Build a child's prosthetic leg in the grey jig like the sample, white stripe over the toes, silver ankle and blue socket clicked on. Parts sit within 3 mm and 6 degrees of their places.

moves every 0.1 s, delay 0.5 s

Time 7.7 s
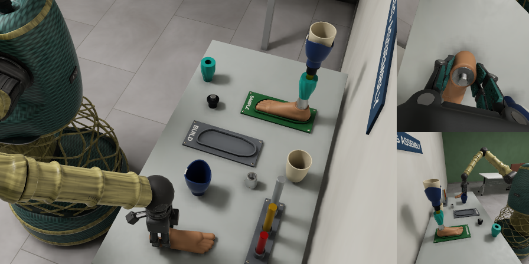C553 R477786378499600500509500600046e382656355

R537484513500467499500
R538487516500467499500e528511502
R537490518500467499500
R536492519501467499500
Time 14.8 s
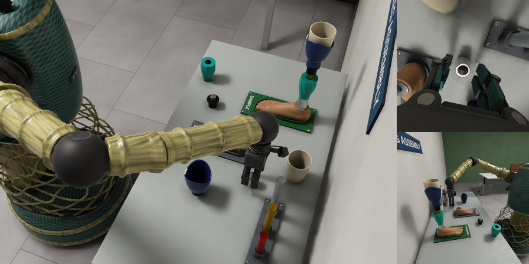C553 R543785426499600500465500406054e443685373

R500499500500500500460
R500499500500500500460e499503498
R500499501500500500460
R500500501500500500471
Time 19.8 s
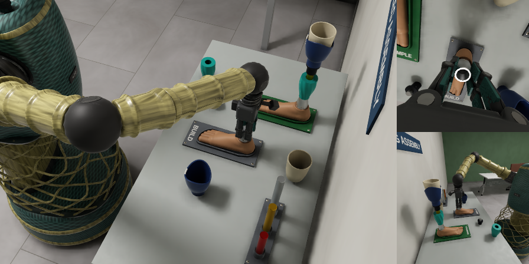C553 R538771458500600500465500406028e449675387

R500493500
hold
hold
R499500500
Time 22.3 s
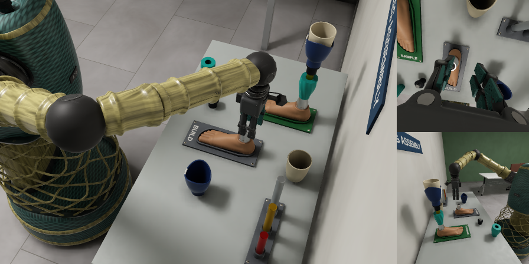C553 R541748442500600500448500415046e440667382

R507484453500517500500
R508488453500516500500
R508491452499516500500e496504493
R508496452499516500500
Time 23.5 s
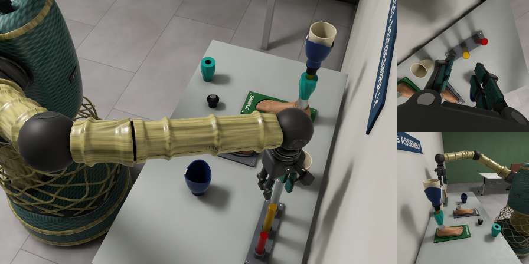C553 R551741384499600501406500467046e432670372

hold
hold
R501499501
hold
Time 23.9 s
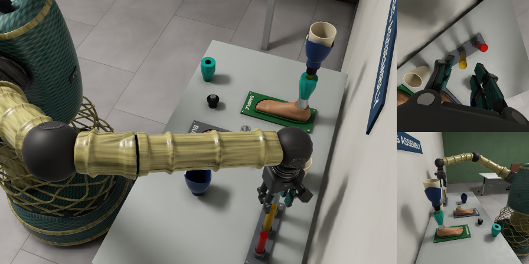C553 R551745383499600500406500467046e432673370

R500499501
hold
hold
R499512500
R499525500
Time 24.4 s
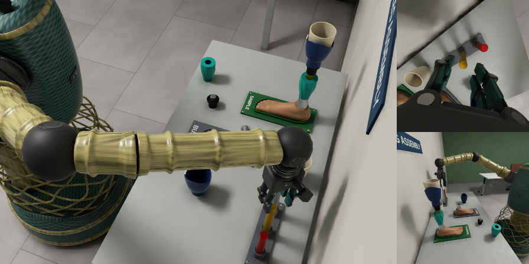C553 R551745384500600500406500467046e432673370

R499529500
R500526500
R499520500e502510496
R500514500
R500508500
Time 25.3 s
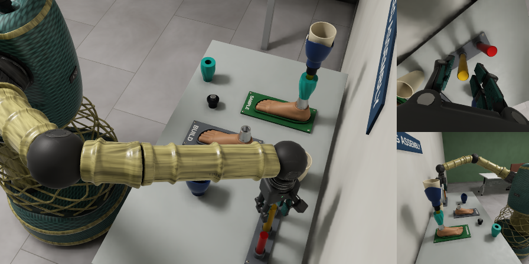C553 R551760383500600500406500467046e434678368

R500500500500500500460
R499499501499500499474
hold
R500499501500500500500
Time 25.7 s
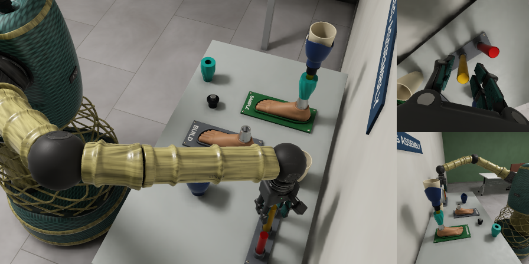C553 R551761384500600500406500467044e434678368

hold
hold
hold
R500484500
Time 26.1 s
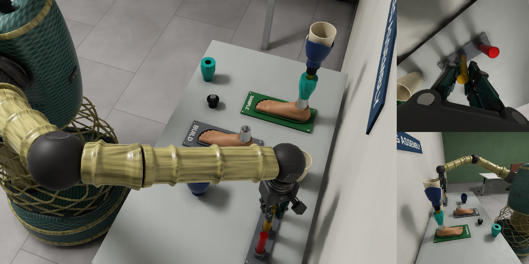C553 R551761384500600500406500467018e433678368

R499469501
R495456506500499500500e492484503
R491452511500496500500e489482502
R485455519500491500500e485481500
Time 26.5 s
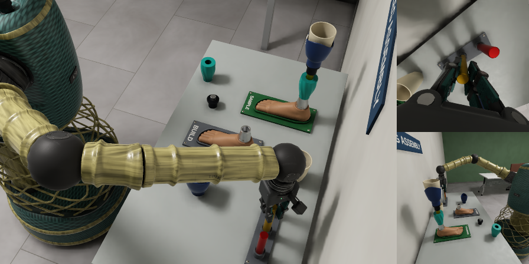C553 R551761384500600500406500467018e434678368

R480461528500486500500
R478467535500484501500
R478471541500483501500
R481477545500483501500
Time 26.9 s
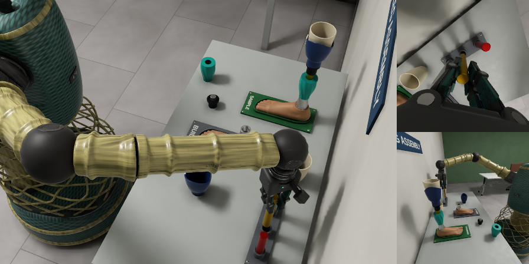C553 R549744386500600500407500464018e430671369

R483480547500483501500e497489506
R487484550500483500500e502492508
R491487552501483500500e506492512
R496489553501483501500e512492516
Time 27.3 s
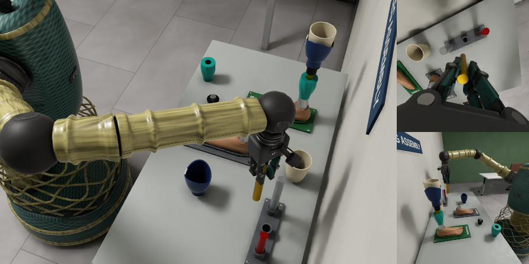C553 R540729400500600500417500444018e423663370

R500492553500483501500e516493519
R504496553500483500500e519495522
R507500552501484500500e522498524
R511507548501487500500e524501524
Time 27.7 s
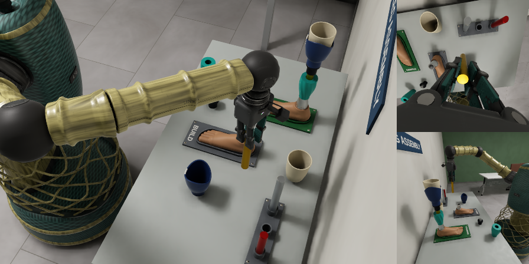C553 R534721422500600500435500424018e423658374

R513513541500491500500e524504522
R510517527500495500500
R505517513
R501510504
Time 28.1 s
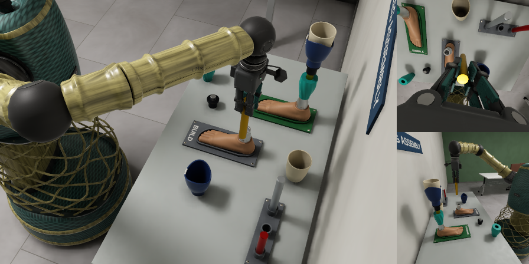C553 R535720448500600500458500409018e431656384

R500503501
hold
R500499500
hold
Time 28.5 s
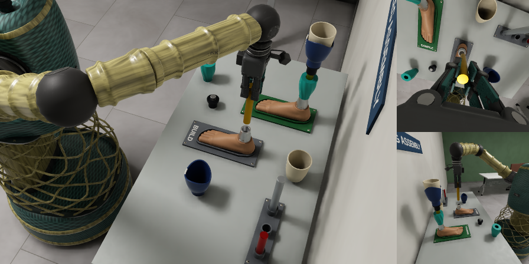C553 R539727458499600500464499407018e439658391

hold
R500500500
hold
hold
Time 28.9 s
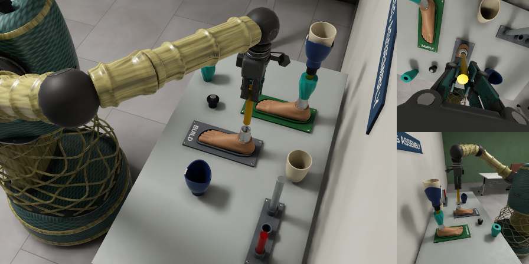C553 R539727458500600500464500407018e440658391

hold
R498509499500500499500
R497517499
R498517499
R500513500
R500510501
R500509501
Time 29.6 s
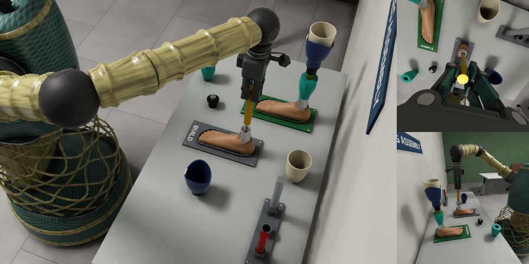C553 R539728458500600500464500407018e439658390

R500510500
R500511500
R500510500e502507496
R499508501e502506496
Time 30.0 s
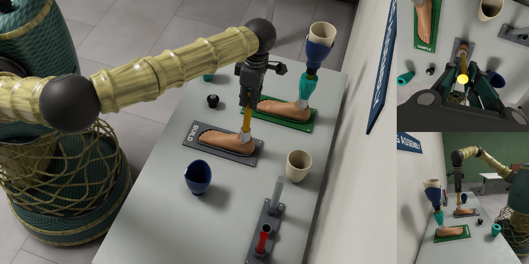C553 R538735457500600500464500407018e440660389

Re501502499
R500501501
hold
hold
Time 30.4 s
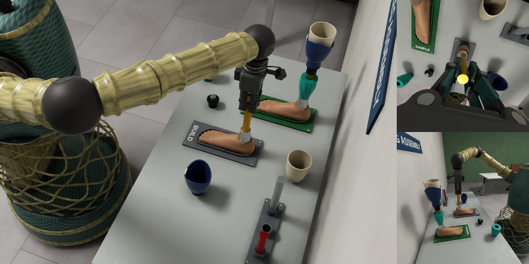C553 R538740457500600500464500407018e441662388

R500501500501500500528
hold
hold
hold
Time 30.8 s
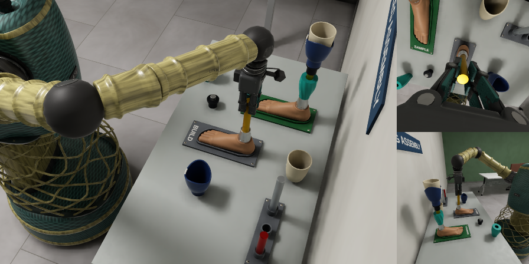C553 R538740458500600500464500407018e442663388

hold
hold
hold
hold
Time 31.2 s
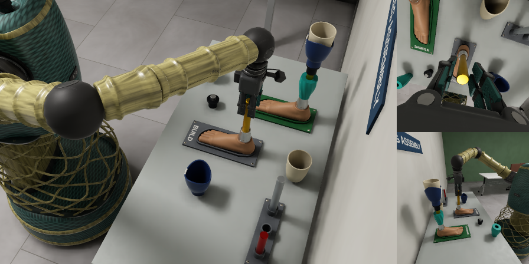C553 R538741457500600501464501407046e442663388

hold
hold
R500486500
R499472502
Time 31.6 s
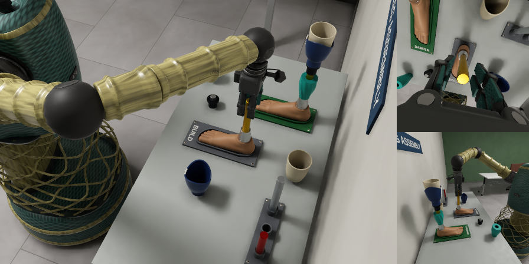C553 R538741457500600501464501407046e441663388

R496465509
R494468518
R490481531
R486497543500500500532e506491518
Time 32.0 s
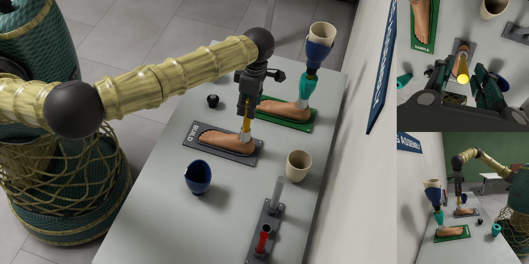C553 R539739457500600501464501407046e441662388

R484507548e509494520
R484512548e510495521
R484514547500500500500e512496523
R484516546e512497524
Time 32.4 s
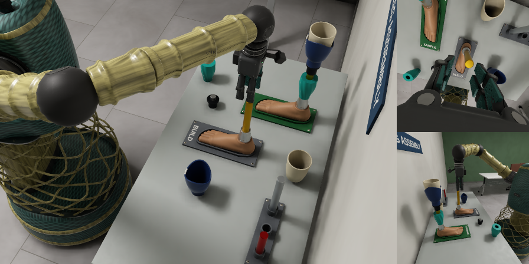C553 R535726468501600501464501407046e439655393

R485518545e513498524
R485519545e513499526
R485520545e514500527
R484522545
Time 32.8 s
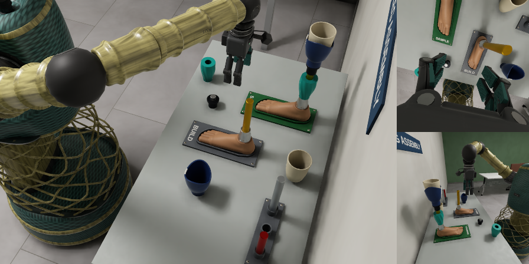C553 R528731487501600500464500407078e444653403

R485523543
R485525543500500501500
R486526541e515507531
R487528540e515509529
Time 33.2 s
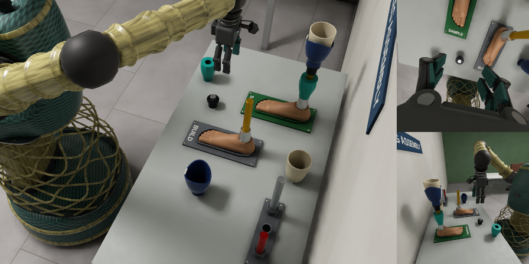C553 R521740509501600500464500407078e449652414

R489530534e514509527
R490531529e513509525
R494527519e510509517
R497520508e507508508
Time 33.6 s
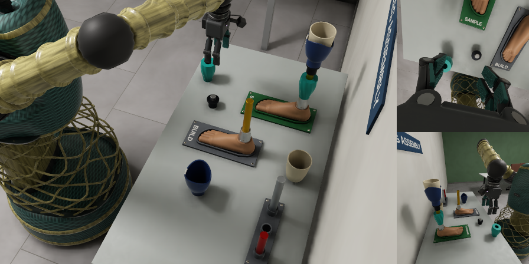C553 R515750526500600499464499407078e455653429

R499511502
hold
hold
hold
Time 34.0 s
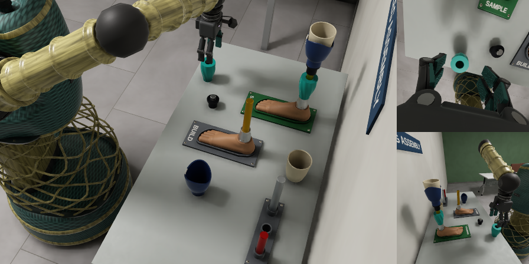C553 R511763539500600499464499407078e461657440

R499508500
R498516500
R498518500
R499516500
R500513500
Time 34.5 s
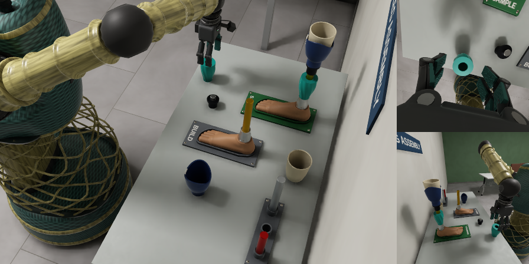C553 R510766539500600500464500407078e462658441

R500510500
R500506500
hold
R500501500
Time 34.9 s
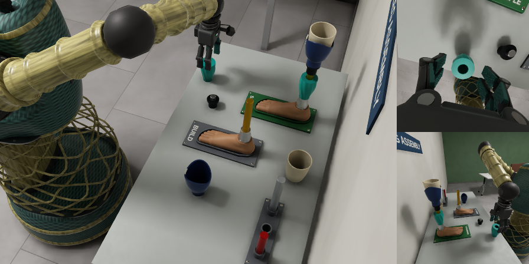C553 R510773539500600500464500407078e464661442

R500500500500500500460
R500500500500500500460
R500499500500500500460
R500500500500500500460
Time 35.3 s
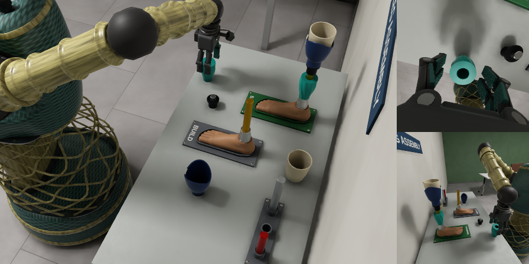C553 R510776539500600500464500407078e465662443

R500500500500500500490
R500500500500500500490
R500500500500500500490
hold
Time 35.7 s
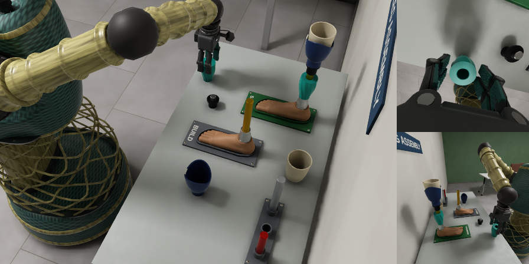C553 R510776539500600500464500407050e465662443

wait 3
R501486498e496496494
R502471493e491490488
R505461483e487486480
R508458475e485485474
R511459469e484487471
R512462466e484490471
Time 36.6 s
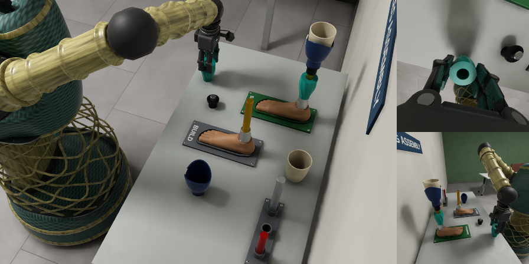C553 R510776539499600500464500407050e464661442

R513463464e484491471
R513464463e485492472
R513466463e485493474
R513467463e484494475
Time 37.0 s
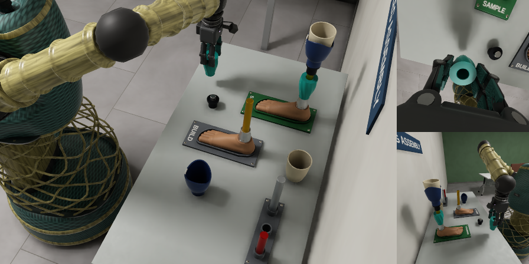C553 R514757528500600500464500407050e457655431

R514467462e485496476
R514467460e486497478
R514468460e486497479
R514469460e487498481
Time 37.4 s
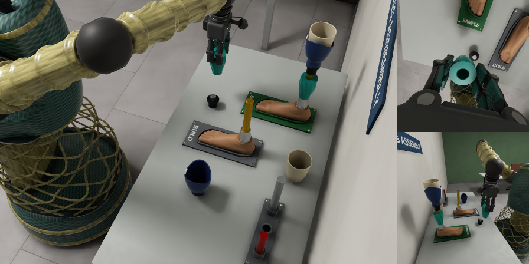C553 R519742514500600501464500407050e451652418

R514470460
R514472459
R515473458
R515474458
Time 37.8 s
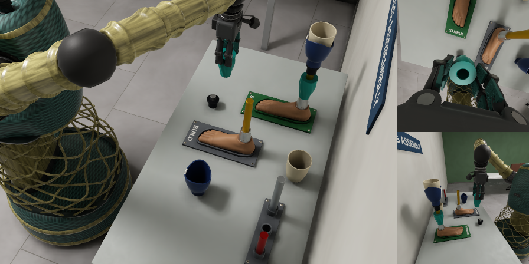C553 R526726494500600501464500407050e444650407

R515479458e494505485
R514487461
R511500472
R506509485
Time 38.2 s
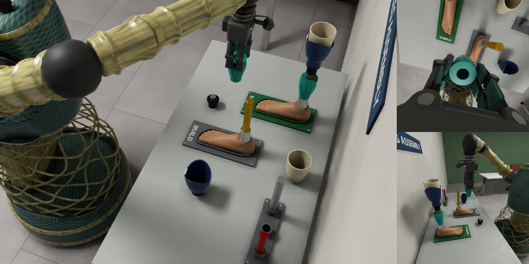C553 R532715478499600500464500407050e439650400

R502508495
R500503499
hold
hold
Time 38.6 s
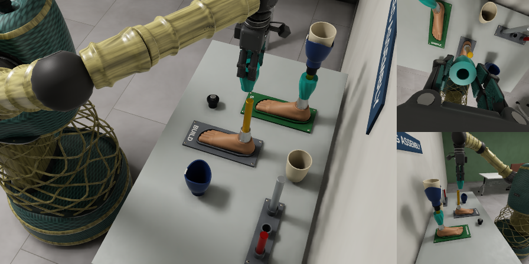C553 R538708459499600501464500407050e437652394

hold
hold
hold
R500500501
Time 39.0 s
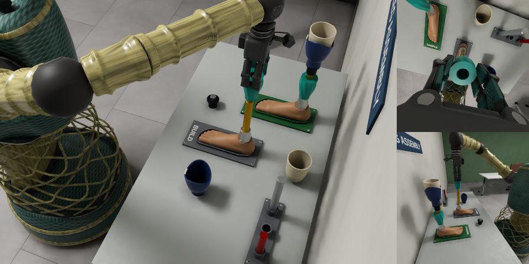C553 R539710457500600500464500407050e437653393

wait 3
R499506500
R498512500
R499513500
R500511500
R500516501
R499524501e503509494
R500529500e504512493
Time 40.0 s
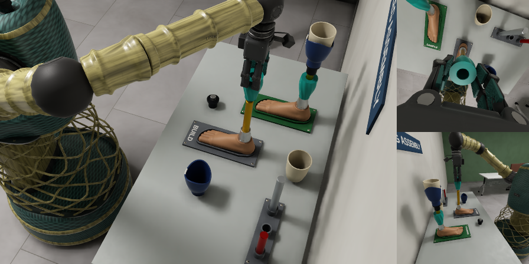C553 R539712458500600500464500407050e437654393

R501529499e504511494
R499530500e504510495
R499530501500500499500e505510495
R500529501
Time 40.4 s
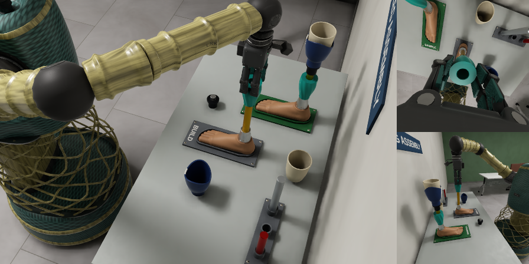C553 R539719458500600500464500407050e438656391

R500529501
R500525501
R500519501
R500513500
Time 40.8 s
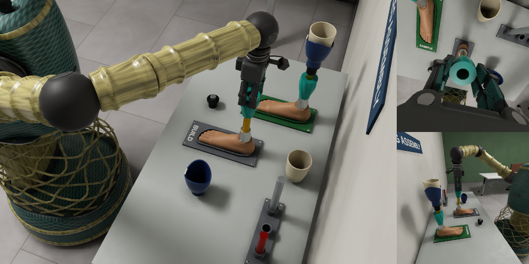C553 R538733457500600500464500407050e441661389

R500509500
R499505501
hold
hold
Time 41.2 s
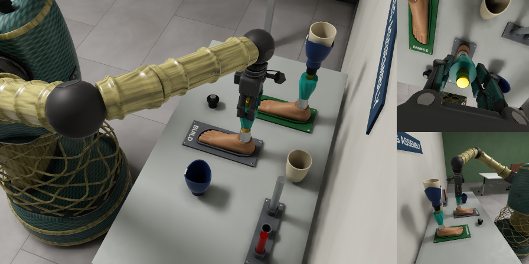C553 R539745458500600500464500407050e443664388

hold
R500501500500500501528
hold
R500501500500500500500
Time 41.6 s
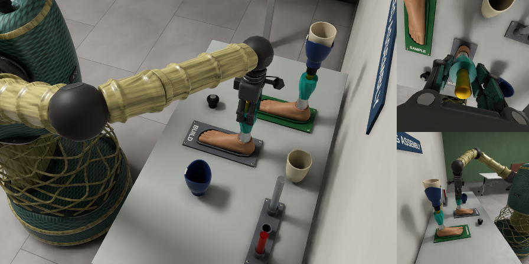C553 R538748458501600500464500407050e443665388

hold
hold
R500499501
hold
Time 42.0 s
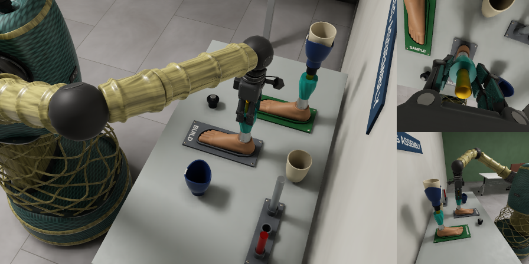C553 R539749458500600500464500407077e443665388

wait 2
R500485500e497498499
R500469500e494492500
R499456501e492486503
R498453503
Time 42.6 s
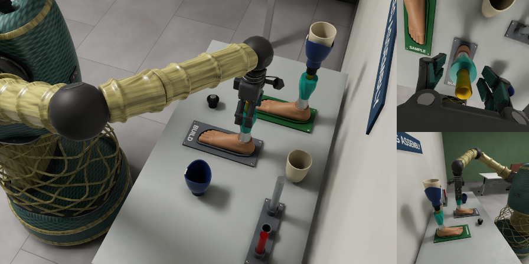C553 R538748458500600500464500407078e443665388

R495457511
R490469522500500500490
R485492533
R481514539e505496511
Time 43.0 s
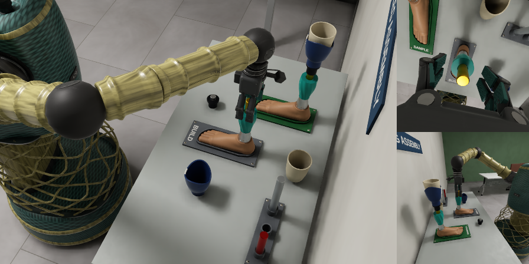C553 R538737458500600500464500407078e441662388

R481526539e509501511
R482531538e511502512
R483534536e512503513
R483536534e513505514
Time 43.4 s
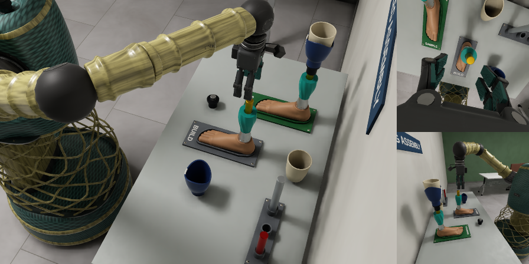C553 R534724467501600500464500407068e439654394

R484539533
R485540532
R486540530
R486541527e518511516
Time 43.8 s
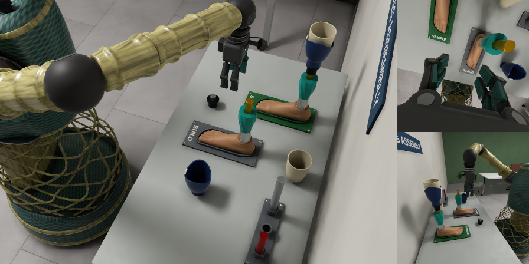C553 R526737484500600500464500407068e443655399

R488542523e518514515
R491540519e516513514
R494532513
R497522506
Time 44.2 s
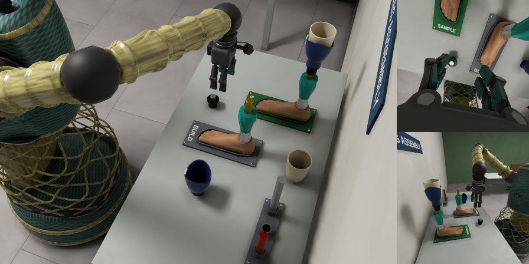C553 R519755498500600500464500407068e450657407

R499512501
R500503500
hold
hold
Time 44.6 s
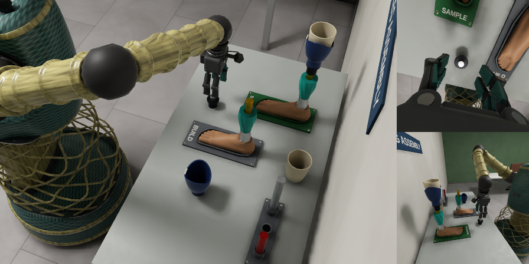C553 R515772506500600500464500407068e457662414

hold
hold
hold
hold
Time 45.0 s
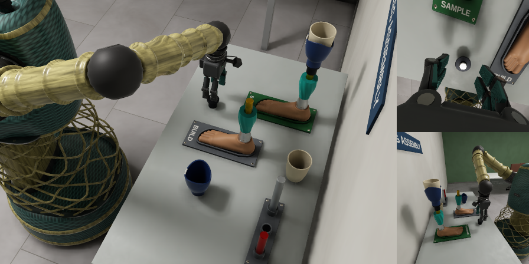C553 R515775507500600500464500407068e458664414

hold
R499511499
R499522499
R499525499e509513502
R500522500
R500518500
R500513500
R500507500
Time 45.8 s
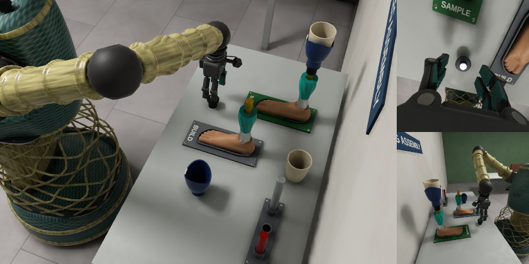C553 R514778506500600500464500407068e459665415

R500503500
hold
R499500501500500500460
R499500500500500500460
